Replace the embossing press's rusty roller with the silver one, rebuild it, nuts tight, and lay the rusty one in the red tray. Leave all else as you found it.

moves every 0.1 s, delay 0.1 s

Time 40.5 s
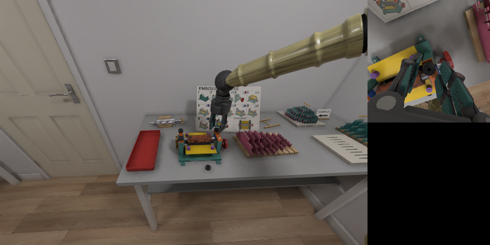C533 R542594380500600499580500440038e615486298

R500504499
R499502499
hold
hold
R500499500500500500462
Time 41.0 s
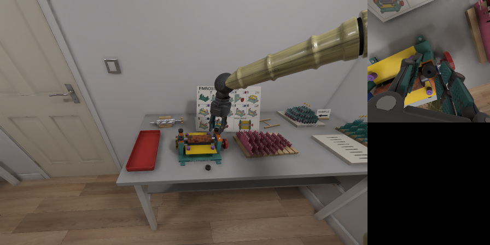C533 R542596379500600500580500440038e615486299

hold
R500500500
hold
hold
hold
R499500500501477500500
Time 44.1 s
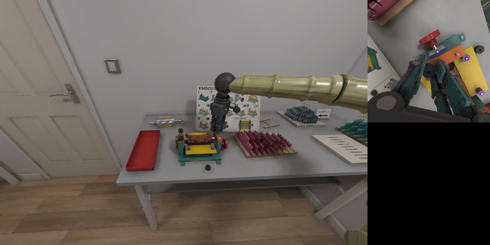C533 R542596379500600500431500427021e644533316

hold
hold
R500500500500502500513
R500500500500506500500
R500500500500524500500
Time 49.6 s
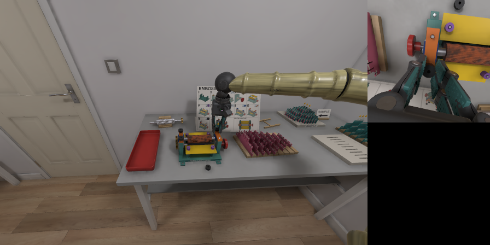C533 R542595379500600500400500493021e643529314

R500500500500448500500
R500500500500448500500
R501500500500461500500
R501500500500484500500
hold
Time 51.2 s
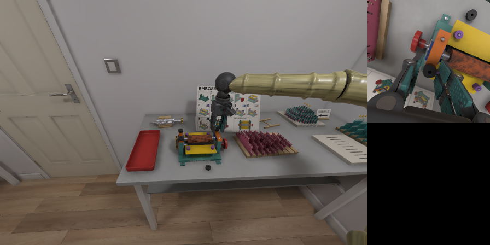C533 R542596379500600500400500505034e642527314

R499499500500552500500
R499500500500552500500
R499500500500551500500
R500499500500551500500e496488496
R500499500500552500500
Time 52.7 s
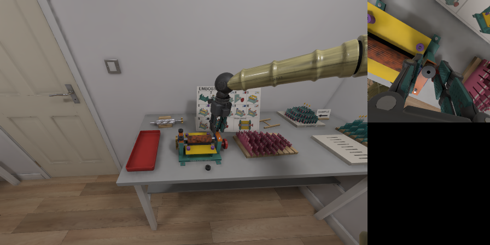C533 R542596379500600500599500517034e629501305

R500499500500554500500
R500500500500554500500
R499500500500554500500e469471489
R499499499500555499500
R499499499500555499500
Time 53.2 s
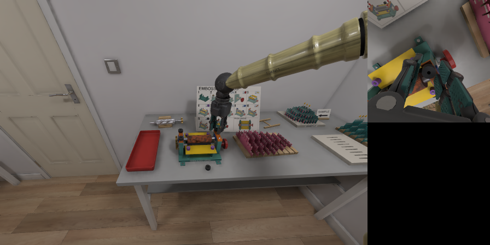C533 R542596380500600500565500424034e615487299

R499500500500549500466
R500500500500512500500
R500499500500470500500
R501500500500450500500
R501500500500444500500
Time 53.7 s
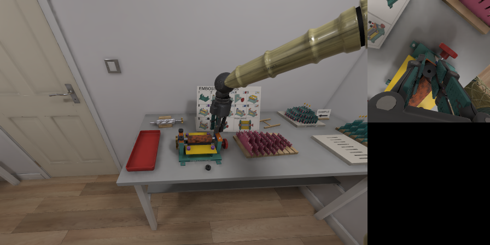C533 R542596379500600500548500413023e608481297

R501500501500444500500
R501500501500444501500
R500500501500445501500
R500500501501445501500
R500500502501444501500
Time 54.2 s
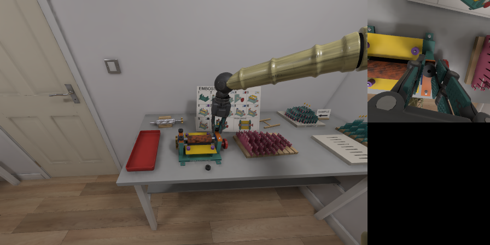C533 R542596379500600499600500499023e625496303

R500500502500445501500
R500499502500445501500
R500499501501445501500
R499499501501446501500
R499499501500446501500
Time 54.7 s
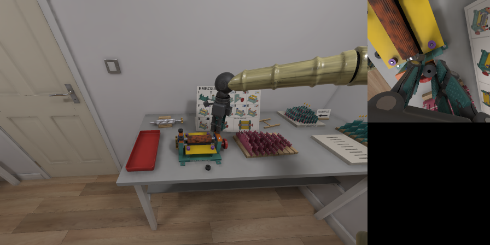C533 R542596379500600500552500586023e634509307

R499499501500447500500
R499499501500447500500
R499499500500447500500
R499499500500447501500
R499499500500448501500
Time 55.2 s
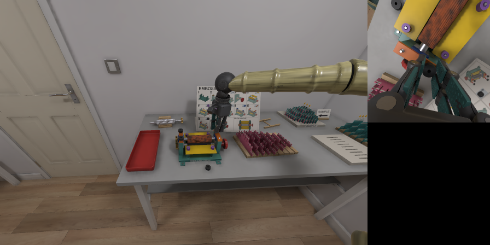C533 R542596379500600500455500589023e639519311

R499499500500449500500
R499499499500448500500
R499499499500448500500
R499499499500447500500
R500499499500447500500
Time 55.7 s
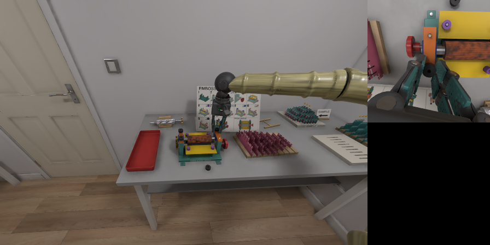C533 R542596380500600500401500511023e642527314

R500499499500448500500
R500499499500449500500
R501499499500455500500
R501499499500474500500
hold
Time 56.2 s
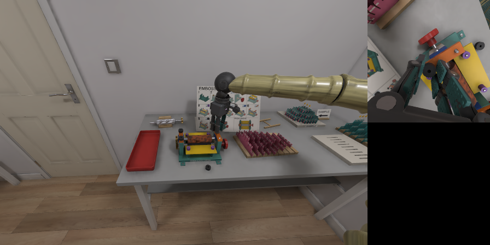C533 R542596380500600500430500429023e644533316

hold
R501500499500501500511
R501500499500506500500
R501499499500524500500
R500499500500543500500
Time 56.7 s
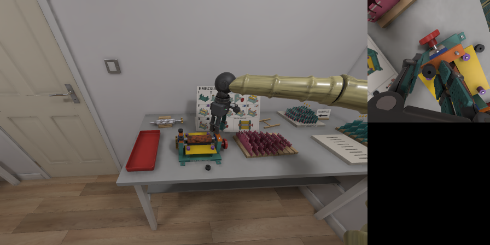C533 R542596379500600500426500433034e644534316

R499500500500551500500
R499500500500551500500
R500500499500551500500
R500499499500552500500e497490496
R499499500500553501500
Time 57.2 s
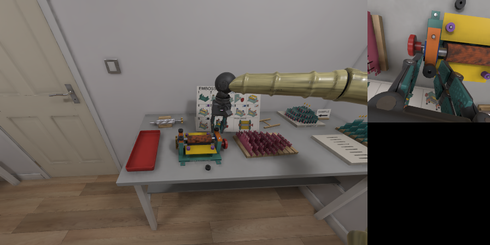C533 R542596379500600500403500522034e642527314

R499500500500552501500
R500499500499552500500
R499499500499551500500
R499500500500552500500
R500500500500552500500
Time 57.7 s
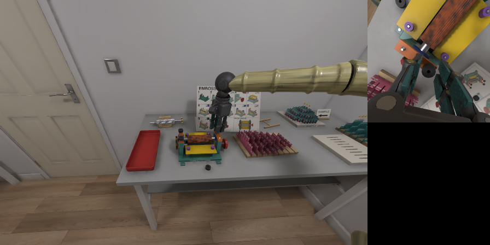C533 R542595380500600500475500597034e639518311

R500499499500552500500
R499499500500551500500
R499499500500552500500
R500500500500553500500
R499500499500554500500
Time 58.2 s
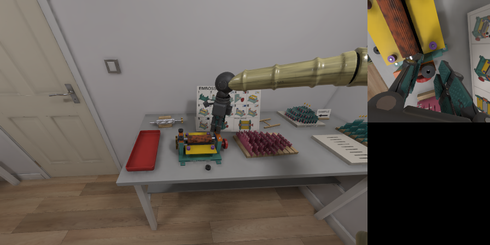C533 R542595380500600500561500579034e635510308

R499499499500554500500
R499499500500555500500
R499499500500554500500
R499499500500554500500
R500499500499554500500
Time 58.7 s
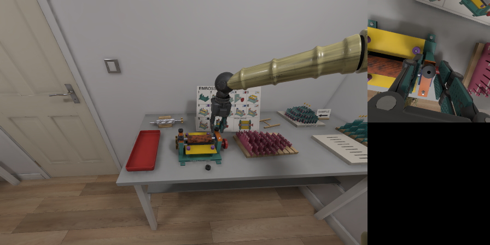C533 R542595379500600500597500478034e624495302

R500500500499554500500
R499500500500554500500
R499499499500554500500
R499499499500555499500
R500500500500537499466
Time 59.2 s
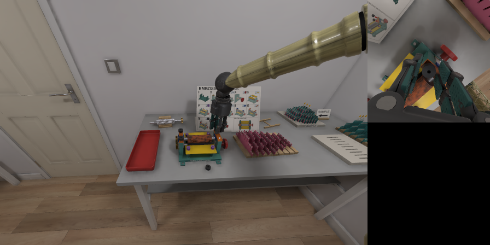C533 R542595379500600500539500408034e612483298

R500500500500494500500
R501500500500459500500
R501500501500446500500
R501500501500444500500
R499500500500444500500
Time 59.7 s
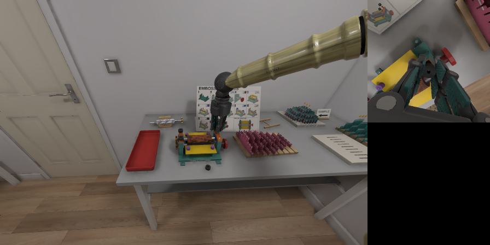C533 R542595379501600500571499430021e615486299

R500500500500444501500
R500500500500445501500
R500500500500445500500
R500500500500445501500
R500500500500446501500
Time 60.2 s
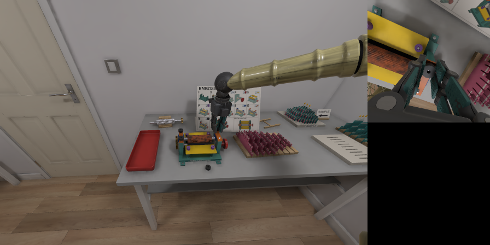C533 R542595379500600500596500528021e629501305

R500500500500447500500
R500500500500447500500
R500499500500448501500
R500499500500448500500
R500499500500448500500
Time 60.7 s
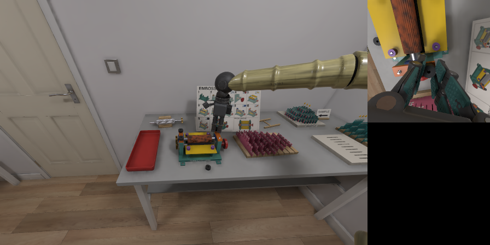C533 R542595379500600500527500596021e636513309

R500499500500448500500
R500499500500448500500
R500499500500447500500
R500499500500448500500
R500499500500448500500
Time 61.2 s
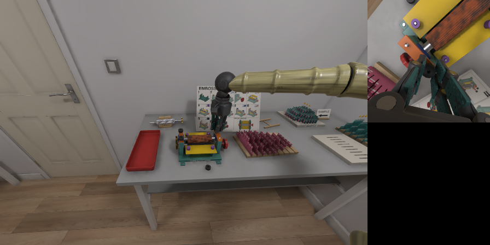C533 R542595379500600500434500575021e641522312

R500499500500448500500
R500499500500448500500
R500499500500448500500
R500499500500448500500
R500499500500447500500
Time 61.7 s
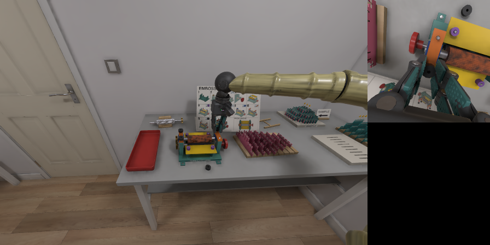C533 R542595379500600499401500485021e643529314

R500499500500448500500
R501499500500460500500
R501499500500481500500
hold
hold
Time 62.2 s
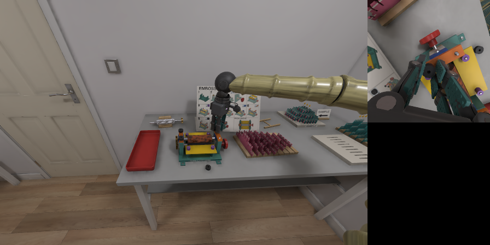C533 R542595379500600500432500427021e644534316

R500499500500502500513
R500499500500506500500
R500499500500524500500
R501499500500543500500
R501499500500551500500
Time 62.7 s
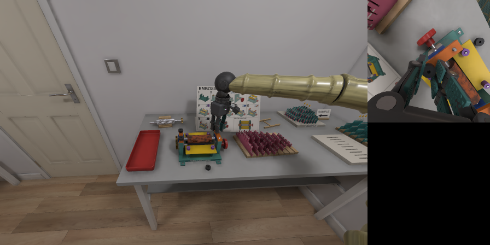C533 R542595379500600500416500445021e644533316

R500499500500553500500
R499500500500553500500
R499500500500552500500e497490497
R499500499500551500500
R500500499500552501500
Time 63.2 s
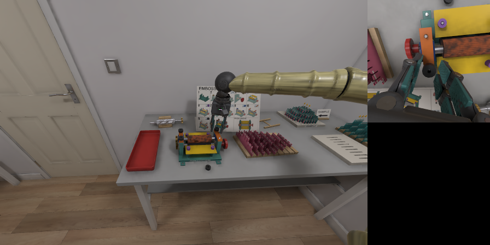C533 R542595379500600500413501549034e642526313

R499499500500552500500
R499499500500551500500
R499500500500552500500
R500500500500552500500
R500499499500552500500
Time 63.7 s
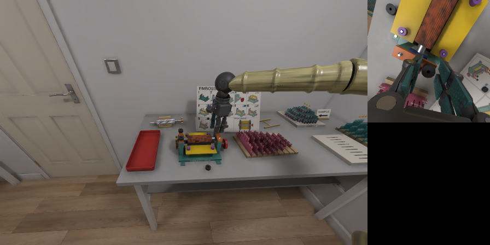C533 R542595379500600500495500600034e638517310

R499499500500552500500
R499499500500552500500
R499500500500553500500
R500499499500554500500
R499499499500554500500
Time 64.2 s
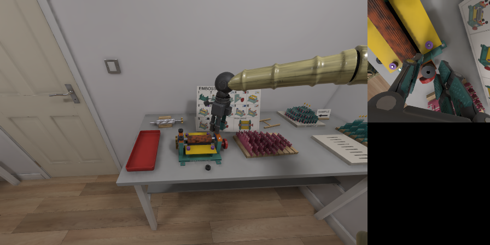C533 R542595379500600500576500565034e634509307

R499499500500554500500
R499500500500554500500
R500500500500555500500
R500499500500554500500
R499499500500554500500
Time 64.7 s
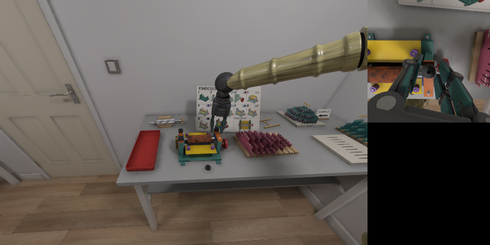C533 R542595380500600500595500467034e625496303

R499499500500554500500
R499500500500554500500
R500500499500555500500
R500499499500537500466
R499499500500493499500
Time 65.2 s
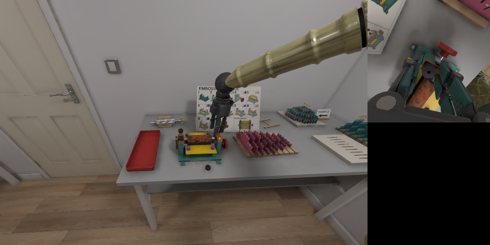C533 R542595379500600500519500402032e608480296

R500500500500459499500
R501501501500447500500
R501501501500445500500
R501501501500444500500
R500501501500444500500
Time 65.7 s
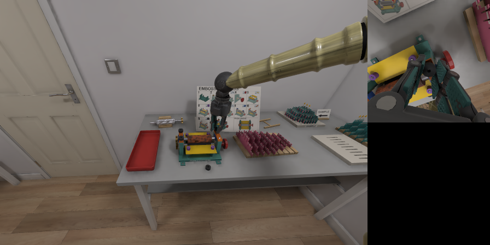C533 R542595379500600500584500446023e619490300

R500501501500444500500
R500501502500444500500
R500501502500444500500
R500501502500445500500
R500500501500446500500
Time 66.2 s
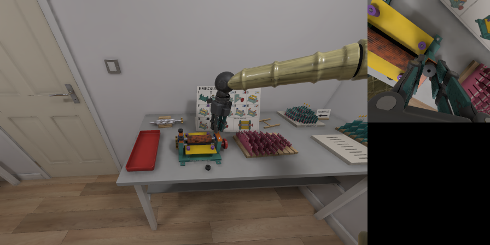C533 R542595379500600500583500556023e633507307

R499500501500447500500
R499500501500447501500
R499500501500447501500
R499499501500447501500
R499499500500446501500
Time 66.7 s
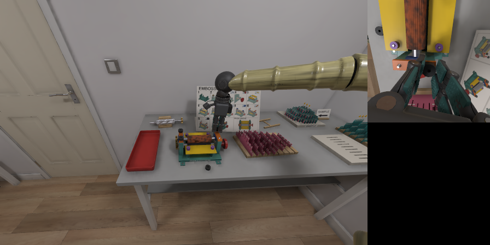C533 R542595379500600499498501600023e638517310

R499499500500447500500
R499498500500447500500
R499498500500447501500
R499498499500447500500
R499497499500447500500
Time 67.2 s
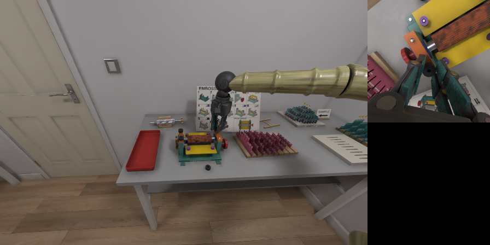C533 R542595379500600500415501553023e641525313

R499497499500447500500
R500497499500448500500
R500497499500448500500
R500496499500448500500
R501496499500448500500
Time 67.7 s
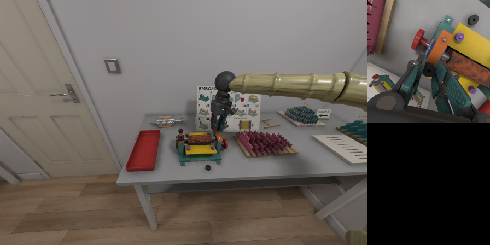C533 R542595379500600500410500456023e643532315

R501496499500460500500
R501497499500480500500
hold
hold
hold
R499487500500507500500
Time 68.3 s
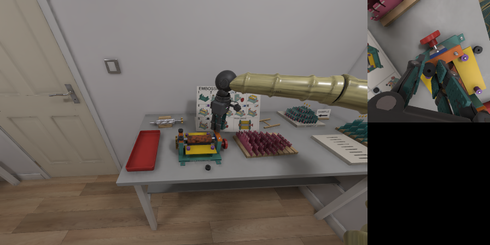C533 R542594379500600500432500427023e644534316

R499472500500516500500
R498457500500530500500
R497450501500542500500
R495447504499548500500e486470494
R491446506499550500500
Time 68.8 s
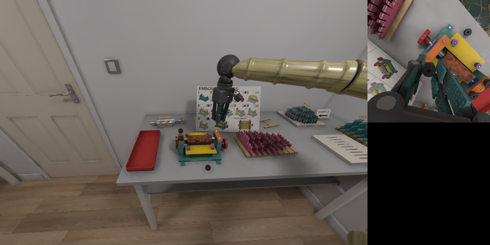C533 R541574380500600500404500471023e640522312

R484451512500549500500
R475457518500550499500
R465476525500550499500
R459495531500551500500
R464517529500551500500
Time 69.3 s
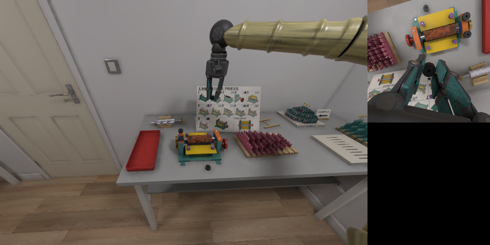C533 R531553388500600499416501554023e625506314

R472536522501550500500
R482548514501549500500
R489554509501551501500
R492556505501551501500e485495504
R495556503501550500500e482494504
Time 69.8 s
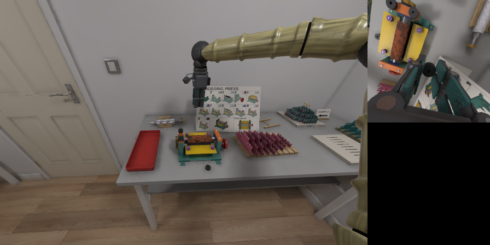C533 R517572399500600499497501600023e607500321

R496556502500549500500e481495506
R497557502500550500500
R498556501501550500500
R498554500501549500500
R499549499500545500500e472497508
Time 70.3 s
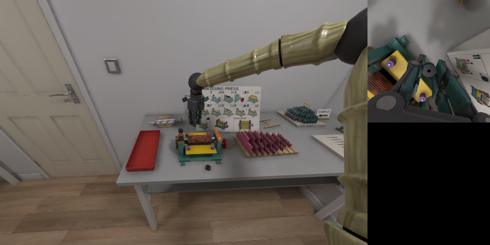C533 R515603400500600499581500559023e595497325

R500544500500539500500e472498508
R500531500501523500500e482500507
R500519499501509500500e492502505
R500508499e498502503
Re500501501
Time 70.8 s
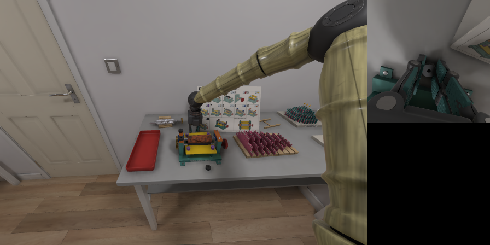C533 R515624401500600500600500506023e584497329

hold
hold
R500502500499500500511
hold
hold
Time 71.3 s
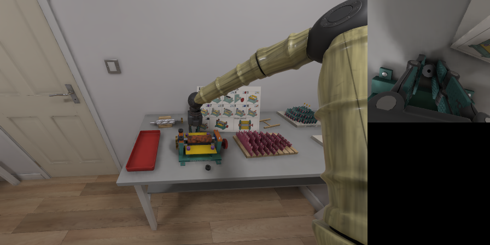C533 R515624401500600500600500506031e584498330

hold
hold
hold
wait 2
R500486499500502500500
R500470499500504500504
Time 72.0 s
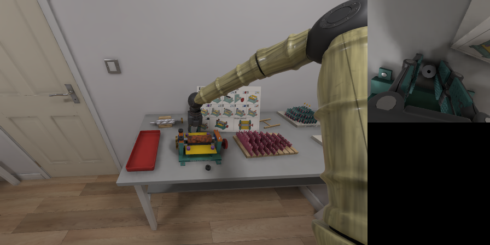C533 R515622400500600499600500504034e584497329

R498456498500509500500
R496448496500514500500e496474475
R493445492500516500500e492471471
R488445487500517500500e498477474
R481455478500517500500e503484480
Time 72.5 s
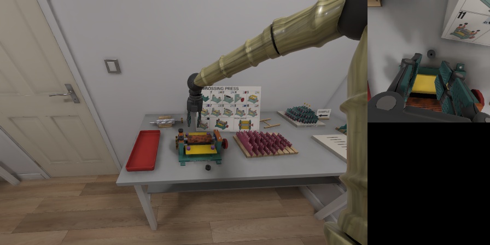C533 R512597398500600500598500482038e583486318

R474467470499517500500e504489485
R468484462499517500500e495490489
R466500461500516500500e493494495
R473512470500512500500e492498501
R485518483499508500500e490500503
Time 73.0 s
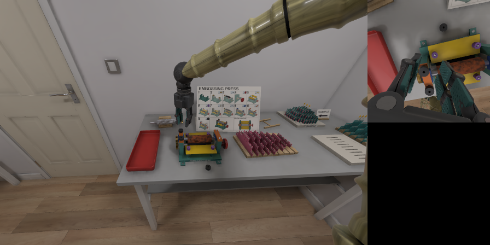C533 R497587380500600501588500453038e583479310

R494513492499504500500
hold
hold
hold
hold
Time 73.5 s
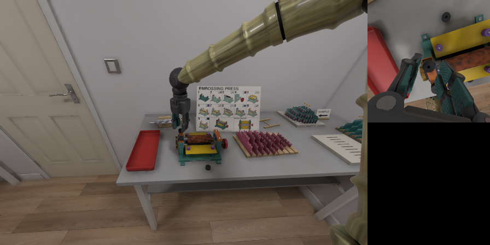C533 R495591377500600500586500448038e579479311

hold
R499504500500501500500
R499508501
R500510501
R500510500
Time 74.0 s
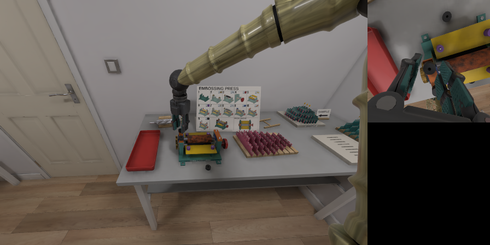C533 R495593377500600500585500447038e579479311

R500508499
R500505500
R500502500
hold
R499499500500500500462
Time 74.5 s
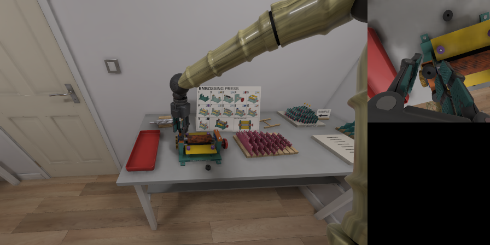C533 R495596377500600500585500448038e578480313

R499500500
hold
hold
hold
hold
R499500500500476500500
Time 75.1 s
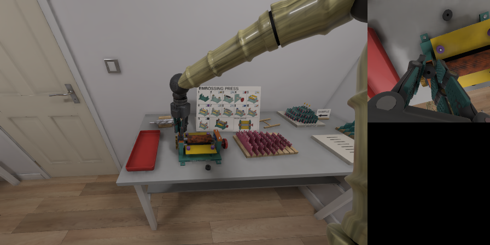C533 R495596377500600500585500447021e578480313

R499500500500453500500
R500500501500445501500
R499500501500444501500
R499500501500445501500e524527518
R499500501500445501500
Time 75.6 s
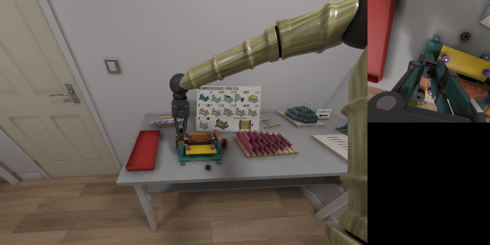C533 R495596377501600500598499521021e590491321

R500499501500444501500
R500499501500445500500
R500499501500445500500
R500499501500444500500
R500499501500445500500
